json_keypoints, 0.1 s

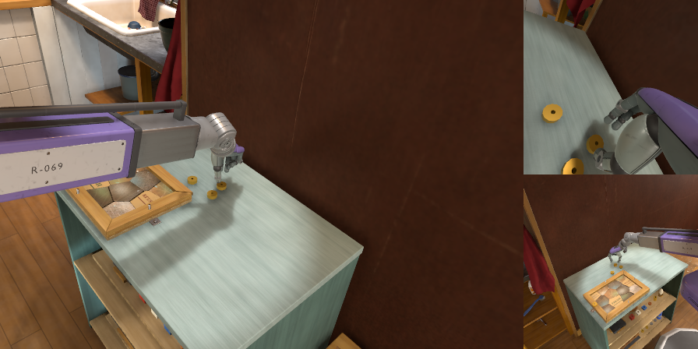R 668 293 55, 0 0 -100, 66 75 0, 37, tips 15 22 122, 24 74 123, 6 74 123, -9 31 78, -18 32 70. Base. Camera 252 -518 719, 46 67 -58, 86 -50 10
{"arm": {"points": [668.4, 293.1, 174.8, 649.6, 271.8, 54.8, 687.2, 314.8, 54.8], "thumb": [14.9, 21.7, 121.8], "index": [23.6, 73.9, 122.8], "middle": [6.1, 73.8, 122.7], "ring": [-8.6, 31.3, 78.1], "little": [-18.3, 32.1, 70.2]}, "base": [0.0, 0.0, 0.000]}

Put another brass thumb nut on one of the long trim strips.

{"arm": {"points": [669.3, 292.0, 168.6, 651.5, 270.5, 48.5, 688.3, 313.9, 48.7], "thumb": [15.2, 21.9, 121.5], "index": [23.6, 73.0, 122.7], "middle": [6.1, 73.1, 122.7], "ring": [-8.6, 31.1, 77.3], "little": [-18.1, 32.7, 70.4]}}
